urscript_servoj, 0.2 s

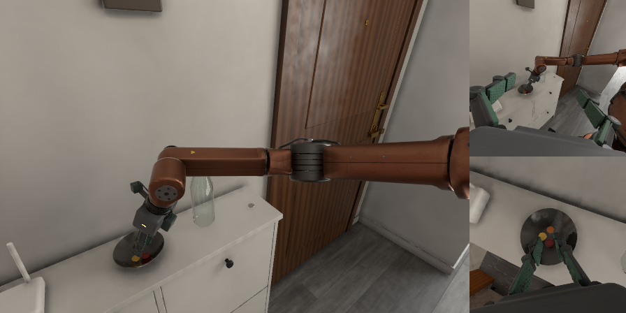R joints 50 47 -36 67 -130 71 28, 748 -342 54, 44 -7 -90, -14 -99 0, 30. L joints 52 44 -10 100 118 -76 135, 590 71 438, -2 -96 -26, -98 7 -17, 138. Torso joints 517. Camera 413 71 574, 15 -88 -46, -98 -17 0
servoj([0.8679, 0.8170, -0.6218, 1.1627, -2.2721, 1.2328, 0.4823]) # right
rq_move(200) # right
servoj([0.9122, 0.7747, -0.1704, 1.7403, 2.0543, -1.3225, 2.3503]) # left
rq_move(0) # left
set_torso([0.517])

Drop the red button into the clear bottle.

servoj([0.8628, 0.8113, -0.6250, 1.1543, -2.2767, 1.2199, 0.4805]) # right
